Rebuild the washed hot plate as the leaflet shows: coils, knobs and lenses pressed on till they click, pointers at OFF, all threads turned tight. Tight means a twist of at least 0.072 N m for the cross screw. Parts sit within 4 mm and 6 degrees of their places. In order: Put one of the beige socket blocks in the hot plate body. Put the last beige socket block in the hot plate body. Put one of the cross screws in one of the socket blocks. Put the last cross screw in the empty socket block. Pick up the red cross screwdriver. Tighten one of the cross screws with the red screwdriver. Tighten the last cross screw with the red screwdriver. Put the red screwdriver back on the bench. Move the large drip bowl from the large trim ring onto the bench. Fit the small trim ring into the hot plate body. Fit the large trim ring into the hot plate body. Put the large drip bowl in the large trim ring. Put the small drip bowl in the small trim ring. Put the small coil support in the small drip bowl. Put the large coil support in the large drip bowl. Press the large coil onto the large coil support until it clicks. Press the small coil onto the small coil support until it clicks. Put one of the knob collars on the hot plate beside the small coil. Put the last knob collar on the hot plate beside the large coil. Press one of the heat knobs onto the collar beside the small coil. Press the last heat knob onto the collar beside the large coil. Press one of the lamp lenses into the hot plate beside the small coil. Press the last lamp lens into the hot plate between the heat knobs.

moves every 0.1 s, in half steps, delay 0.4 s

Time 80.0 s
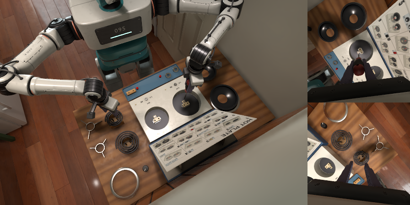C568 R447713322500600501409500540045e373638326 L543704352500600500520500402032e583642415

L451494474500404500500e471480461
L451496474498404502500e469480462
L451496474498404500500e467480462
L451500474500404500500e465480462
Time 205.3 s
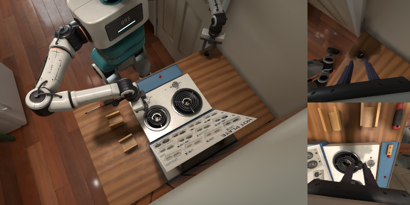C568 R489728338523597507467501594032e402649310 L587749440500600499596500471042e565657507

R499504506 L500500500
hold
hold
R502500500
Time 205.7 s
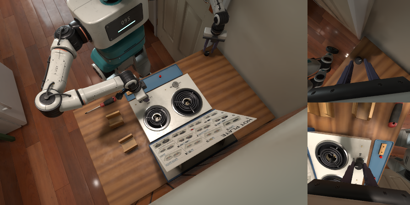C568 R489733352522597512453500588032e408651309 L590750443500600500597500477042e563657509

hold
R500500500
hold
hold
R500504500498502502500
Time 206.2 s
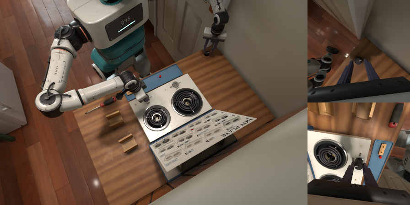C568 R489733352523597513452500588032e408651309 L590750443500600500597500477042e563657509

R500510500497504503500
R500518500
R500524500
R500522500
R500518500
R500524500
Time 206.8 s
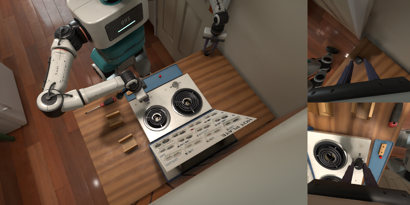C568 R489734352522597511453500588032e410652309 L590750443500600500597500477042e563657509

R500532500
R500532500
R500528500
R500514500
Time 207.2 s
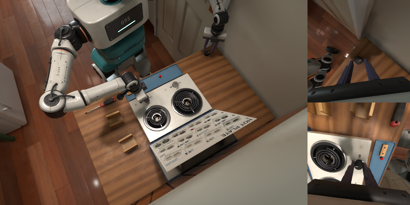C568 R489738352522597511453501588032e410654309 L590750443500600500597500477042e563657509

R500498500
R500494500
hold
hold
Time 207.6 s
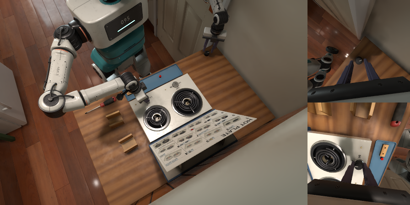C568 R489738352523597511453501589032e410654309 L589750443500600500597500477042e563657509

hold
L498510500500494500500
L496520499500492500500
L498530498
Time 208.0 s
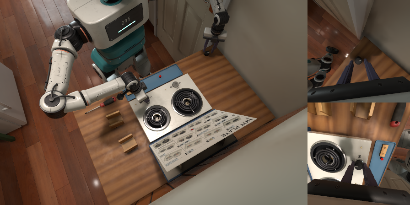C568 R489738352522597511453501589032e410654309 L590750443500600500597500477042e563658509

L500532500500498498500
R502496500 L500522500
R502500500 L500510500
hold
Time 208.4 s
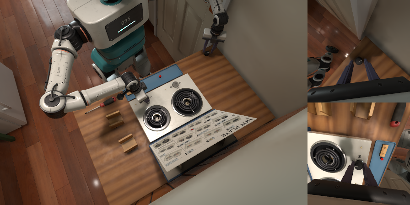C568 R489738352522597511453501589032e410654309 L589753443500600500598500480042e564658508

hold
R500500500502500500510 L500500500500500502460
R502500500502500500505 L500500500500500502460
L500500500500500500460
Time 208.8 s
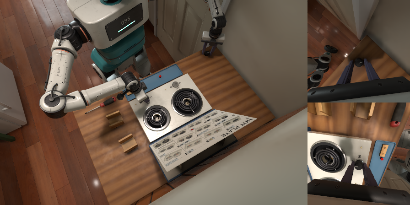C568 R489738352522597511453501589032e410654309 L589757443500600500598499481042e565658507

hold
hold
R498502500
L500500500500500500490
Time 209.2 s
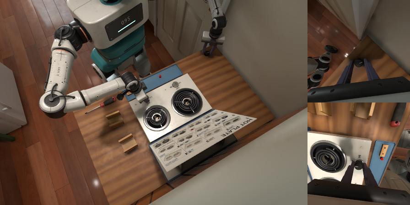C568 R489738352522597511453501589032e410654309 L589757443500600500598500481042e565658507

L500500500500500500490
R500498500 L500498500500500500490
R500480500e502480502 L500488500
R498462502498500502496e502474502 L497472497500502500500
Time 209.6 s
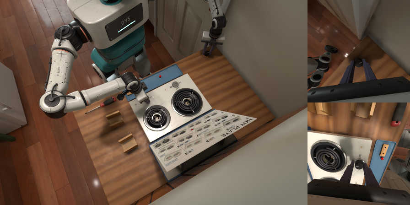C568 R489738352522597511453501589037e410654309 L589757443500600500598500481031e565658507

R491456514497500505500e511472504 L486460483500514500500
R482460529496500509490 L470454466500528500500
R470480551493500514500 L453458445500534500500
R460510572491498516500 L440466431500536500500e526488458
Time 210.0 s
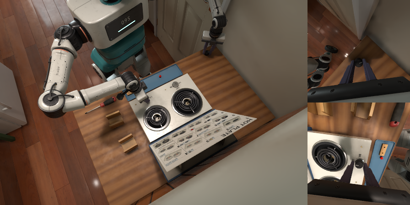C568 R489734352522597511454500589037e410651309 L589754443500600500598500480031e564658508

R459536576491498516500 L434472424500534500500e527486443
R460556572493498516500 L432476423500532502500e527486437
R468570560495498515500 L433480425500532502500e527490425
R475574544496500511497 L434480424500532500500e523488419
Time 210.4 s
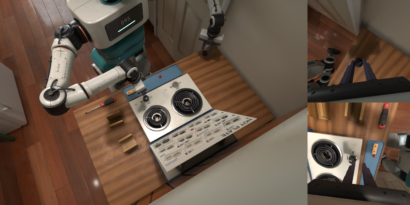C568 R484729361514599507453501588027e415647310 L581746433500600500592500461031e566657505

R485562526497500507500 L432482421498532500500e519488416
R494546511499500504500 L430484421498532502500e514490413
R498524502 L432486423500532502500e508490406
R500506500 L434486422500532500500e501488402
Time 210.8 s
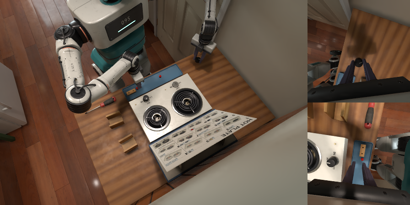C568 R476742375502600501452500588027e433650314 L567741417501600501579500439031e572654491

L432488423498534500500
R500500500 L432488423498534500500
L434488424498534500500
L440490429498534500500
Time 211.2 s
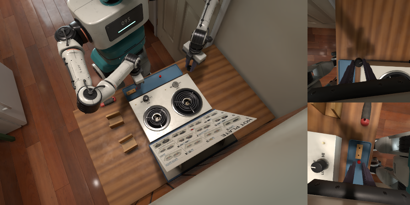C568 R474750377499600500452500588024e440658316 L552737399500600501562501421031e575652471

L454494449498532500500
L472496467498526500500
L488498484500514502500
L495500495
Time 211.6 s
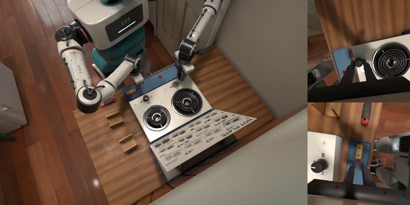C568 R474751377500600500452500588024e439658316 L536734380500600500536500407031e571650444

L500500500500500500500
L500500500
hold
hold
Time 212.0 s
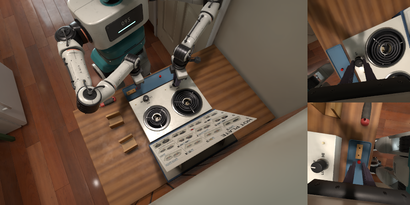C568 R474751377500600500452500588024e439658316 L532734376500600500524500403031e570651439

L500504500498500500500
L500510500497498503500
L500518502
L500524502
L500522500
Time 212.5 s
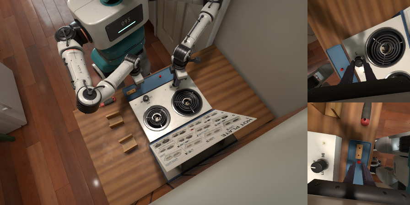C568 R474751377500600500452500588024e439658316 L532734376500600500524500403031e570651439

L500520500
L500524500
L500532500
L500532500
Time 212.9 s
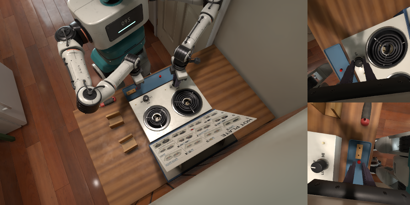C568 R474751377500600500452500588024e439658316 L532738376499600499525499403031e570654440

L500530502
L500514502
L500498502
L500496500
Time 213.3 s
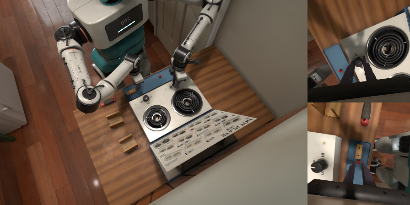C568 R474750378500600500452500588024e439658316 L531738376499600499525499403031e570654439

L500494500
hold
hold
R498510500
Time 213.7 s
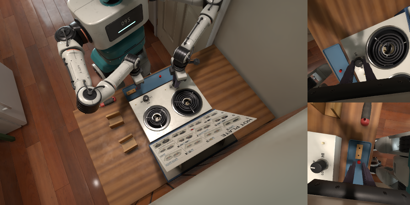C568 R474751377500600500452500588024e439658316 L531738376499600498525499403031e570654439

R498520500
R498526500
R498526500
R500518502 L500498500
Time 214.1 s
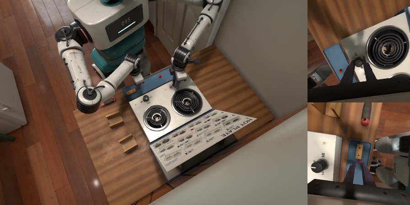C568 R474751377500600500452500588024e439658316 L531738376499600498525499403031e570654439

R500508502500500498476 L500500500502500500510
L500500500502500500506
hold
hold
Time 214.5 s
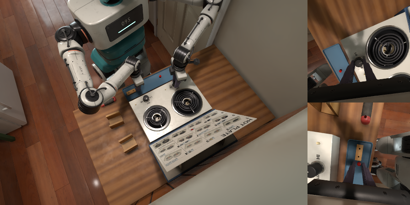C568 R474756377500600500452500588024e440661316 L531738376499600498525499403031e570654440

hold
L500502502
R500498500 L500498502
R500488500 L500482502
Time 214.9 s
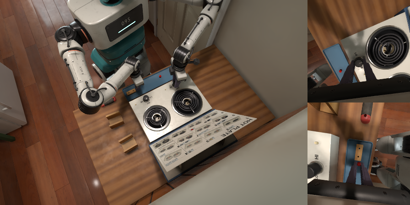C568 R474757378500600500452500588014e440662316 L532738376499600498525499403037e570654439

R500472498 L498464502500502500495
R500452490500496502500 L488456513500510500500e502474510
R502440479500492502500 L475458526500522500495e503470514
R501440457500488500500 L455482547500532500500
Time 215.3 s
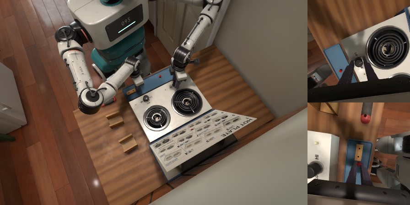C568 R474756378500600500452500588014e440662316 L532738376499600499525499403037e570654439

R500448434500486500500 L438508563502538500497
R499462420500484500500 L433532568502540500500
R502476414498484500500 L438552565502538500500
R502488414498484500500 L450568554502532500500e494532481
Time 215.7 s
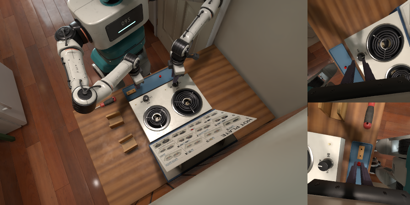C568 R474745374500600500448500586014e437655315 L528729380499600499513499401027e570649441

R502496422498484500500e452490496 L461576539500526500500e495536477
R499500441500486500500 L476564524500518500500
R500500461500488500500 L490544510500510500500
R500502482 L497524503500506500500
